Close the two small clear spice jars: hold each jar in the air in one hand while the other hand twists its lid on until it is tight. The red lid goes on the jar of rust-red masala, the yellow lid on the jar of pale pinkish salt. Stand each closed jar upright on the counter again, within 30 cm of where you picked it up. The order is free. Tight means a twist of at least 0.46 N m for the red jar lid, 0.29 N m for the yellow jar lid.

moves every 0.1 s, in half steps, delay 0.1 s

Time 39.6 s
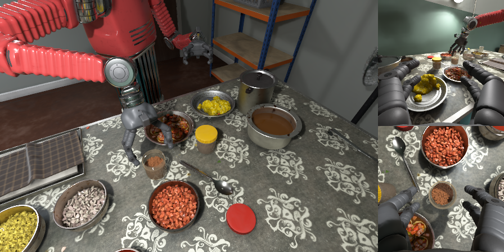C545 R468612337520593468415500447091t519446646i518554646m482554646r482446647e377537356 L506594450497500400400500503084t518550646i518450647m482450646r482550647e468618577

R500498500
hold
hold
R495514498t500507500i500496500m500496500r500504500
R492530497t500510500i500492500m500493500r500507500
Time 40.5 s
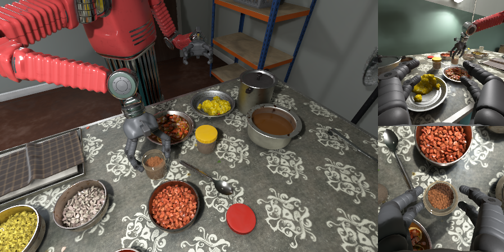C545 R468621336520593468415500447066t519459646i518542646m482542646r482458646e378538356 L506594450497500400400500503084t518550646i518450647m482450646r482550647e469618577

R499512498t500505500i500488500m500488500r500511500
Rt500508500i500495500m500495500r500499500
Rt500510500i500502500m500501500
R501496502500498500500t500506499i500489498m500489498r500512498
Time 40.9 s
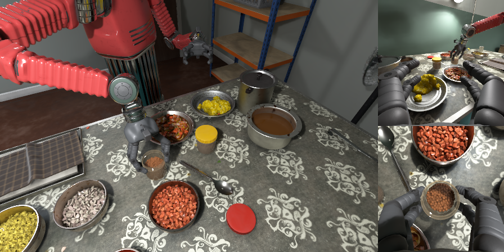C545 R467623335520593468415500447055t519464646i518535647m482535647r482462647e379538355 L506594450497500400400500503084t518550646i518450647m482450646r482550647e468618577

R499478507500496500500t500519495i500468490m500468490r500532491
R499456518501494502500t499531489i500451478m500451478r500546481
R508438542503486501500t499534487i500451476m500450476r500550478
R518430566503478503500i500453477
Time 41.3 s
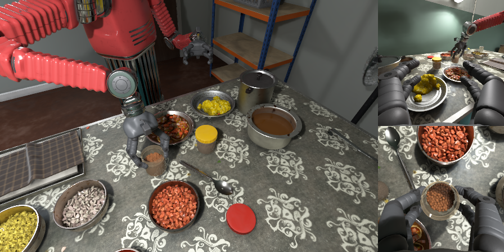C545 R468618338520593469417499444049t519466646i518531646m482533646r482464646e378538356 L506594450497500400400500503084t518550646i518450647m482450646r482550647e468618577

R527436584503474503500t499536486i500451476m500450476r500552476
R536446593502472506500
R540458600502470506500
R541466602503470503500
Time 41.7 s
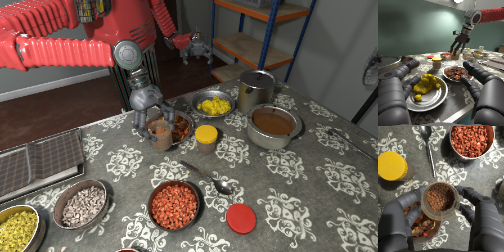C545 R473607353523594474427499431049t520467646i518531646m482533646r482465646e379537355 L506594450497500400400500503084t518550646i518450647m482450646r482550647e469618577

R541470602503470503500
R540468600503470501500e565504489
R543468601503468501500e572500491
R543468601503468501500e577496493
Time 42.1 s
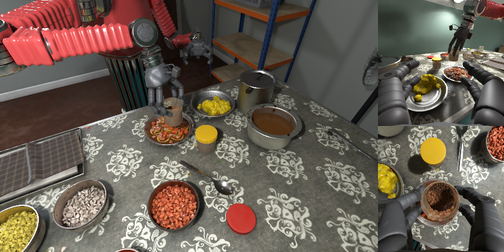C545 R483600376526595481446499416048t520467646i518531646m482533646r482465646e391539353 L506594450497500400400500503084t518550646i518450647m482450646r482550647e468618577

R542472604503468501500
R540470598502470499500
R541470602502470499500
R540470600502470499500 L499498498
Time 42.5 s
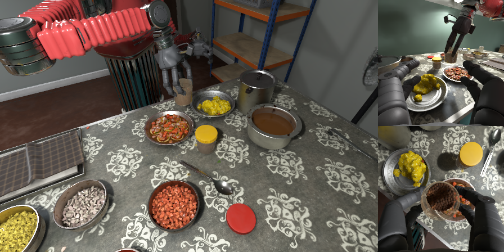C545 R491595397529595489466499406048t520467646i518531646m482533646r482465646e408539352 L506594450497500400400500503084t518550646i518450647m482450646r482550647e469618577

R541470602501470497500 L498498486
R540470598501470497500 L498498468500498500500
R535472587501472497500 L497496449
R531476576501476497500e573490527 L498496436
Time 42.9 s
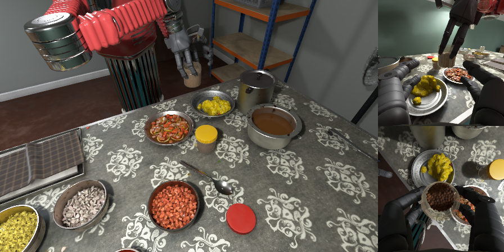C545 R500589418532595496487500401048t520467646i518531646m482533646r482465646e428538356 L506594446497500400400500503084t518550646i518450647m482450646r482550647e469619574

R524482559501482497500e557486524 L496498432500498500500
R516486541499488498500e539492517 L498498442
R506490521 L495498457
L496498469
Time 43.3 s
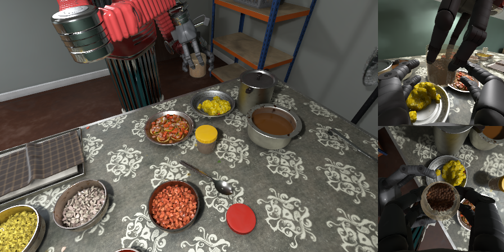C545 R505586429533594499499500400048t520467646i518531646m482533646r482465646e440536360 L505594433498500400400500502084t518550646i518450647m482450646r482550647e470620562

R498498501502500499500 L498498486
hold
hold
R500496500
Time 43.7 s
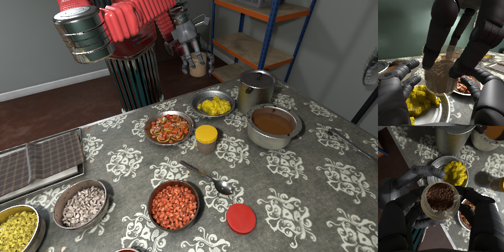C545 R505586429534594500499500400048t520467646i518531646m482533646r482465646e441537361 L505594430498500400400500502084t518550646i518450647m482450646r482550647e471620558

hold
hold
L499498503t500497500i500504500m500504500r500497500
L498498505t500494500i500507500m500508500r500493500
Lt500491500i500510500m500510500r500490500
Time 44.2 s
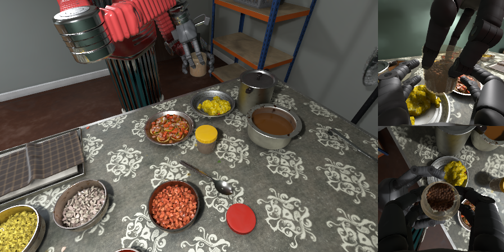C545 R505586429534594500499500400048t520467646i518531646m482533646r482465646e441537361 L505594430498500400400500502082t518549646i518451647m482451646r482550647e471620558

Lt500491500i500511500m500511500r500489500
Lt500493500i500511500m500511500r500489500
Lt500493500i500511500m500512500r500489500
Li500509499m500509499r500491499
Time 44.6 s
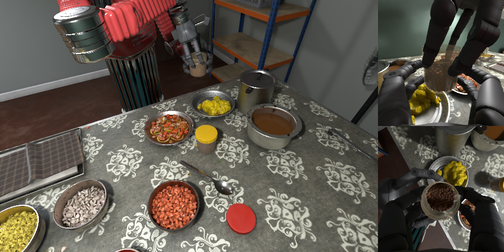C545 R505586429534594500499500400048t520467646i518531646m482533646r482465646e441537361 L505594431498500400400500502063t518540647i518461647m482461646r482539647e470620559

L498496501t500479495i500530492m500530492r500470492
Lt500466489i500547481m500547481r500453481
Lt500462487i500552477m500552477r500448477
Lt500462487
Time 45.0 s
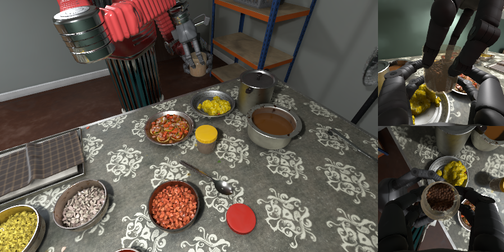C545 R505586429534594500499500400048t520467646i518531646m482533646r482465646e441537361 L505594431498500400400500502059t518538646i518463647m482463646r482537647e470620559

Li500552477r500449477
hold
hold
hold
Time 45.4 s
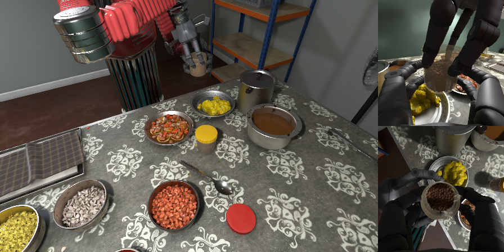C545 R505586429534594500499500400048t520467646i518531646m482533646r482465646e441537361 L505594431498500400400500502058t518537646i518463646m482463646r482536646e470620559

hold
L499496503
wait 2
Rt499527492i500461485m500460485r500541486
R497496499t500510498i500486497m500485497r500515497
Rt500499500i500500501m500500501r500500501
Rm500501500r500499500
Ri500500499
R498496501t500501499i500500499m500500499
R498492501t500499500i500502500m500502500r500499500
R496486501t499494500i500509500m500508500r500495500
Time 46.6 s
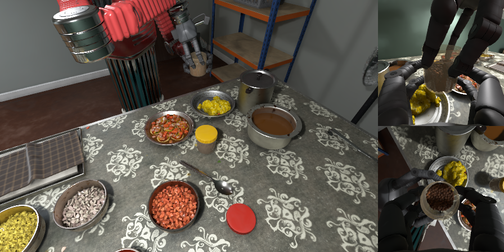C545 R505586429534594500499500400054t520463646i518534646m482535646r482461646e441537361 L505594431498500400400500502058t518537646i518463646m482463646r482536646e470620559

R494472500t498490500i500514500m500511500r500490500
R493458494500504500500t498487500i500514500m500512500r500489500
R501454470506524498500t499489500i500511500m500511500r500489500
R511460437512550497500t500491501i500510500m500511500r500490500
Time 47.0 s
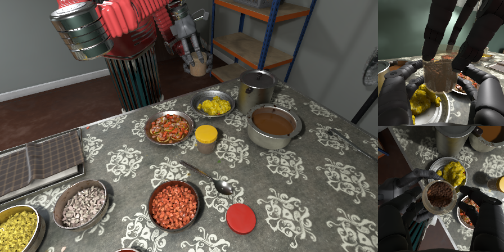C545 R504582429534594500499500400073t519455646i518544646m482543646r482454647e440534360 L505594431498500400400500502058t518537646i518463646m482463646r482536646e470620559

R518484406517574495500t500494501i500508500m500508500r500493500
R522510390521588494500m500505500r500497500
R523530385522594491500t500499500r500499500e443514482
R523534387522592491500
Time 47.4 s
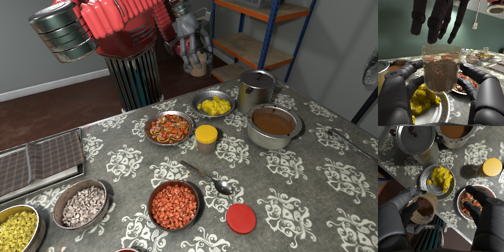C545 R507577415535594495461510409096t518443647i518556646m482555647r482443647e431535357 L505594431498500400400500502058t518537646i518463646m482463646r482536646e470620559

R523532387523590487500
R525534384523592487500
R523532387522590485500
R523534387522592480500
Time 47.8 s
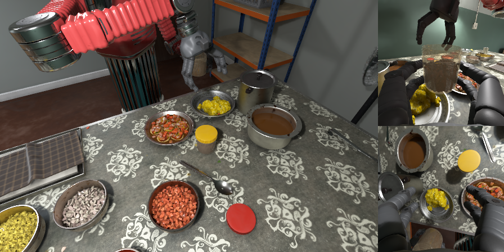C545 R513585387536592486412529463097t518443647i518557646m482557647r482443647e421538354 L505594431498500400400500502058t518537646i518463646m482463646r482536646e470620559

R523534385523592478500
R522532388523588478500
R523532387524588475500
R525534386524590473500e503512501
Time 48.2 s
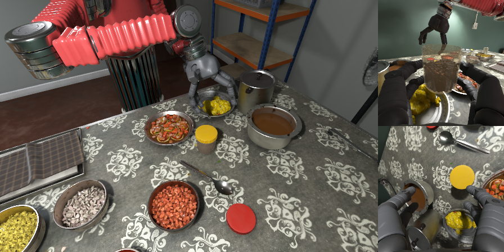C545 R517592366537591479411541520097t518443647i518557646m482557647r482443647e417542354 L505594431498500400400500502058t518537646i518463646m482463646r482536646e470620559

R523534387523588471500
R525532384524588469500
R523534385526586468500
R525534386525586466500
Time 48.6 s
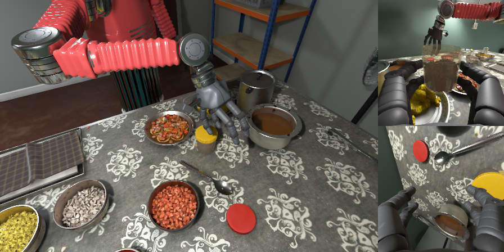C545 R522599342538588471450546574097t518443647i518557646m482557647r482443647e419546354 L505594431498500400400500502058t518537646i518463646m482463646r482536646e470620559

R526534388526584464500
R525534386526586462500
R523540391525582460500
R524550398525580460500
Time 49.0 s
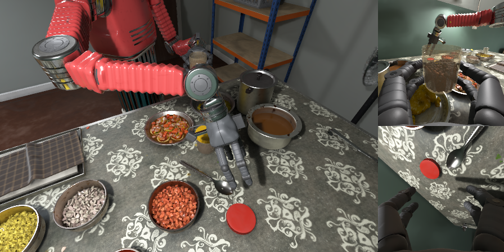C545 R528608315539584463521531593097t518443647i518557646m482557647r482443647e426551356 L505594431498500400400500502058t518537646i518463646m482463646r482536646e470620559

R518560417522568463500
R515564440516554470500
R508558467511536478500
R504544488506520489500
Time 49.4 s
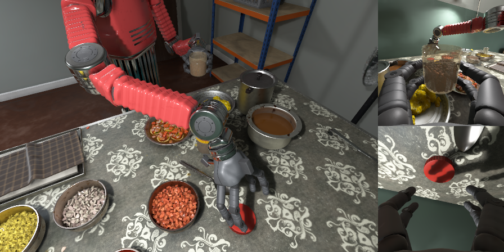C545 R532620297540581457568506573097t518443647i518557646m482557647r482443647e438559362 L505594431498500400400500502058t518537646i518463646m482463646r482536646e470620559

R502522499
R501508502499502498500
hold
hold
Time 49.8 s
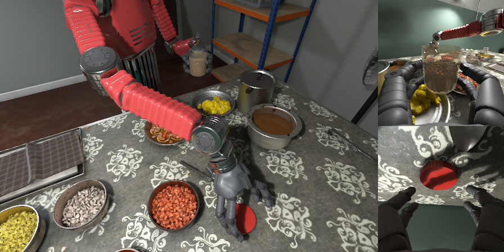C545 R532626295540580455575500566097t518443647i518557646m482557647r482443647e441562365 L505594431498500400400500502058t518537646i518463646m482463646r482536646e470620559

hold
hold
hold
R499494503
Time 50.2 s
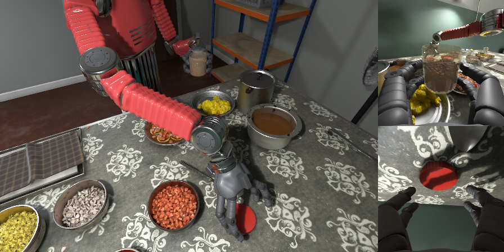C545 R533626295540580455575500567097t518443647i518557646m482557647r482443647e441562365 L505594431498500400400500502058t518537646i518463646m482463646r482536646e470620559

hold
R498496501
hold
hold
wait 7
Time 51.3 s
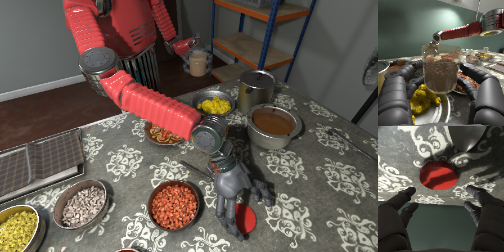C545 R533626295540580455575500567097t518443647i518557646m482557647r482443647e441562365 L505594431498500400400500502058t518537646i518463646m482463646r482536646e470620559

hold
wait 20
R496510500t500503500i500497500m500498500r500502500
R493524499t500507500i500493500m500494500r500506500
R494530500t500510500i500490500m500491500r500509500
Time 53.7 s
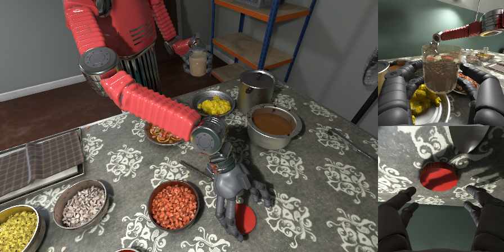C545 R532627295540580455575500567096t518444647i518556646m482556647r482443647e441562365 L505594431498500400400500502058t518537646i518463646m482463646r482536646e470620559

R496524501t500509500i500489500m500489500r500510500
R498514501t500506500i500489500m500489500r500511500
R497504499t500504500i500489500m500489500r500511500
Rt500505500i500488500m500489500r500511500
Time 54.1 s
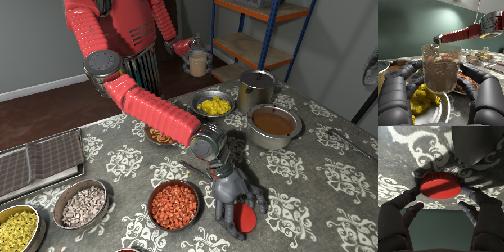C545 R532632295540580455575500567074t518455647i518545646m482544647r482454647e442564366 L505594431498500400400500502058t518537646i518463646m482463646r482536646e470620559

Rt500496500i500499500m500499500r500502500
R497502499t500510499i500480498m500483497r500517497
Rt500526496i500461490m500465489r500535489
Rt500537491i500449481m500455480r500545481
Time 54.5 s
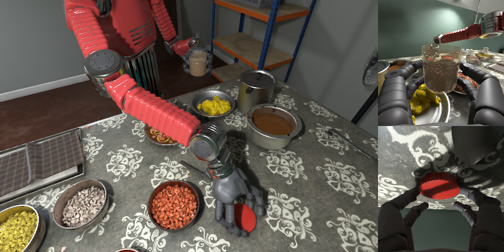C545 R532632295541580455574499567069t518455647i518541646m482529645r482471645e442564366 L505594431498500400400500502058t518537646i518463646m482463646r482536646e470620559

R497498499t500535491m500470485r500530486
R496476501499496503500t500542487i500444476m500482492r500518492
R496448506500492504500t500539489i500447479m500486495r500514495
R494416522502486506500t500536491i500450482m500489496r500511496e457458468
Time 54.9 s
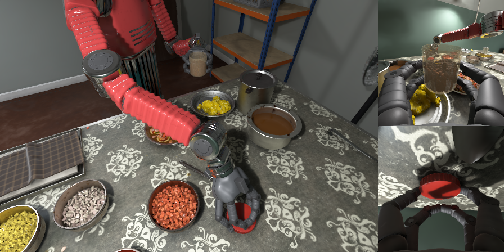C545 R532630295540580456573500568067t518457646i518540646m482505638r482494638e442564366 L505594431498500400400500502058t518537646i518463646m482463646r482536646e470620559

R490402545504480505500t500532493i500454485m500492497r500508497e441452461
R485404571505476507500t500529494i500458488m500495498r500505498
R482416589505472507500t500527495i500460490m500498499r500502499
R480432605505470507500t501525496i500463491m500499500r500501500
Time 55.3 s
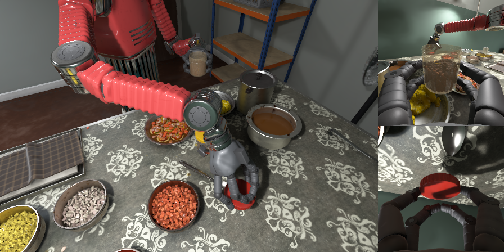C545 R530612306542583464563502578067t518457646i518541646m482505639r482494640e430555359 L505594431498500400400500502058t518537646i518463646m482463646r482536646e470620559

R478444612504470505500t501524496i500464491m500501500r500500501
R478452617504472505500t500523496
R477456615504472505500i500465492r500500499
R478456617504472505500r500500499
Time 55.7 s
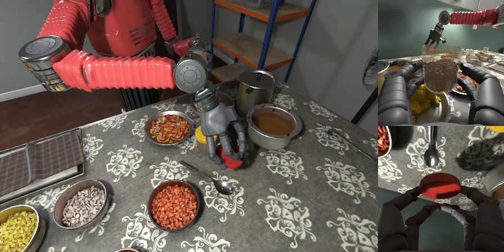C545 R526601329546585474546502589068t518457646i518541646m482507640r482492641e418550355 L505594431498500400400500502058t518537646i518463646m482463646r482536646e470620559

R478458617505472502500
R478456617504470500500t500524496i500463491m500498500r500501500
R477456619504470500500t500525495i500462490r500503499e479482496
R477458615503470501500m500497499e483482496
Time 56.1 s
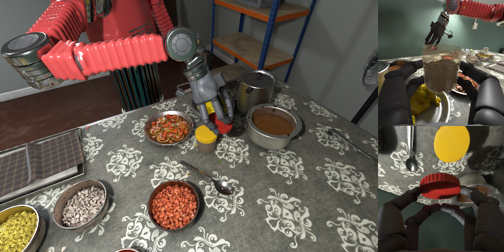C545 R521593353549586485527501596067t518457646i518541646m482507640r482492640e412547353 L505594431498500400400500502058t518537646i518463646m482463646r482536646e470620559

R478458617502470499500t500525496m500498499r500502499
R478458617504472499500t500524496i500463491m500499500
R479458614503472497500i500464491r500501500
R478458617503470497500
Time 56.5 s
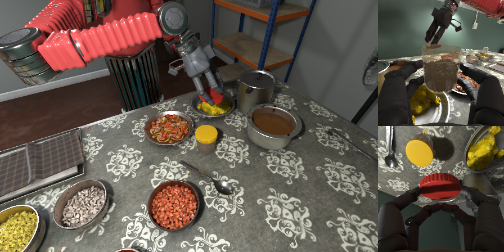C545 R518586374551586495510500599067t518457646i518541646m482506640r482493640e410545353 L505594431498500400400500502058t518537646i518463646m482463646r482536646e470620559

R478458617503470497500t500523497i500465492m500500499r500499500
R477458615502472495500m500501500
R479458614502472495500i500466492e526492500
R478460612501472493500t500525496i500463491m500498500r500502499
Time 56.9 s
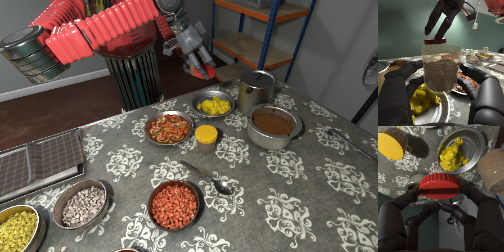C545 R513577401554584508487499599068t518457647i518541647m482507640r482492640e413544353 L505594431498500400400500502058t518537646i518463646m482463646r482536646e470620559

R478464612501474493500t500526495i500461490m500496498r500504498
R480474605501476493500r500504498
R483484591501478493500r500503499
R486502566500484496500i500462490m500498499
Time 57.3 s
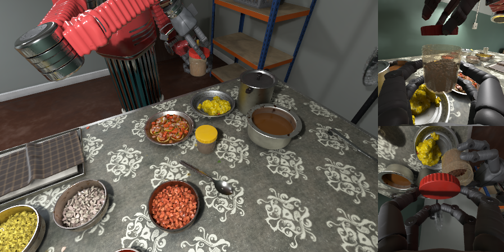C545 R509570424555581518469499595067t518457647i518540647m482506640r482493640e421543354 L505594431498500400400500502058t518537646i518463646m482463646r482536646e470620559

R492514538501490497500
R496512517
R498504505
hold
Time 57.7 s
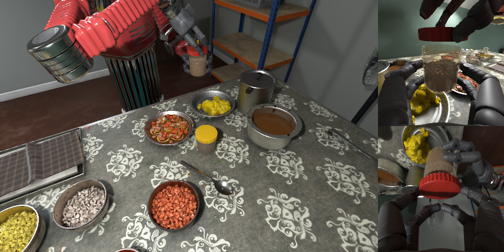C545 R507573431556580522464500593067t518457647i518540647m482506640r482493640e425545355 L505594431498500400400500502058t518537646i518463646m482463646r482536646e470620559

hold
hold
hold
hold
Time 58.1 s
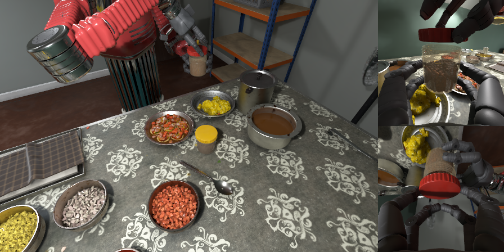C545 R507573431556580522464499593067t518457647i518540647m482506640r482493640e425545355 L505594431498500400400500502058t518537646i518463646m482463646r482536646e470620559

R497498499
hold
hold
hold
Rt500525496i500463491m500499500r500501500
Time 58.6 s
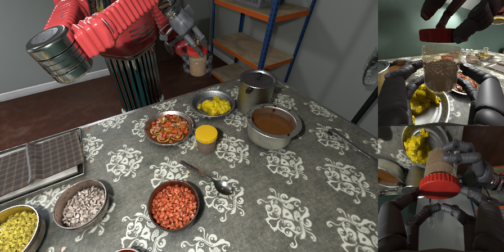C545 R507573431556580522464499593067t518457647i518540647m482506640r482493640e425545355 L505594431498500400400500502058t518537646i518463646m482463646r482536646e470620559

hold
hold
hold
hold
hold
hold
hold
hold
hold
hold
hold
hold
hold
hold
hold
Ri499464491
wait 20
Rt501524496i499464491
Ri499464491
Ri499464491
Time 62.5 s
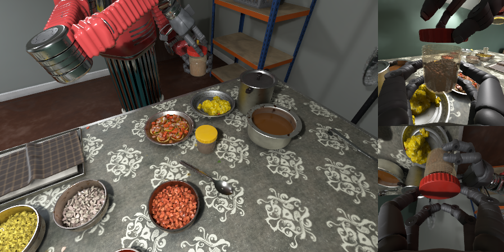C545 R507573431556580522464499593067t518457647i518540647m482506640r482492640e425545355 L505594431498500400400500502058t518537646i518463646m482463646r482536646e470620559

Ri499464490
Ri499464490
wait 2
R500500494513500499500
R500504489525500498500
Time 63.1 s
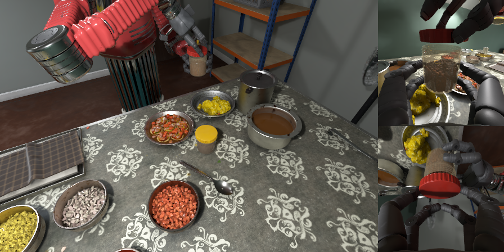C545 R507573431556580522464499593067t519457647i518540646m482506640r482492640e425545355 L505594431498500400400500502058t518537646i518463646m482463646r482536646e470620559

R499506487528500500500
R499508492522500500500
R500506500513500499500
R499502509
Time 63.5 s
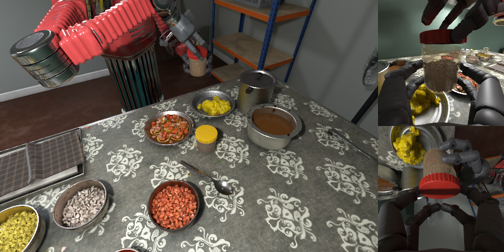C545 R507574429556575535464484592067t519457647i518540646m482507640r482492640e416547354 L505594431498500400400500502058t518537646i518463646m482463646r482536646e470620559

R498500512497500499500
R500500511493500499500
R499502509485500500500
R499502507481500501500e535492507
